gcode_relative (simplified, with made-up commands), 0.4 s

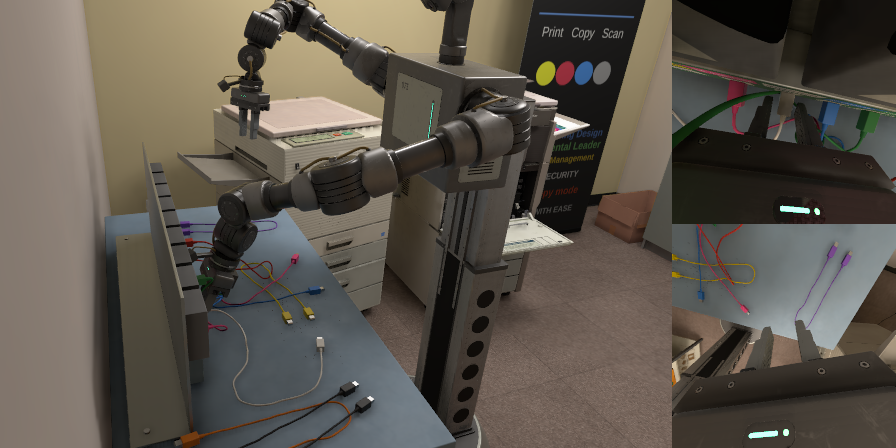R 480 -319 352, 8 4 -100, 50 -87 0, 32. L 693 93 63, 41 1 -91, 0 -100 0, 32. Base. Camera 827 1155 789, -36 -83 -43, -93 37 6

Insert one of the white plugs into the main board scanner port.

T2 G91 G1 X-13.8 Y0.3 Z18.8
